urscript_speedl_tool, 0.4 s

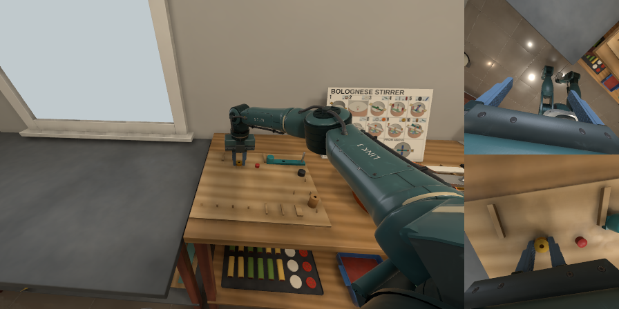R 28 456 571, 0 100 0, 100 0 2, 26. L -333 168 50, 0 100 0, 91 0 41, 110. Base. Head -24 36. Camera 479, 0 59 81, 100 0 0

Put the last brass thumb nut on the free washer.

speedl(in_tool([-0.026, 0.098, -0.102, 0.00, 0.00, 0.00]), a=5) # right
rq_move(218) # right
speedl(in_tool([0.000, 0.000, 0.000, 0.00, 0.00, 0.00]), a=5) # left
rq_move(0) # left
set_base([0.000, 0.000, 0.000])
set_head([0.00, 0.00])
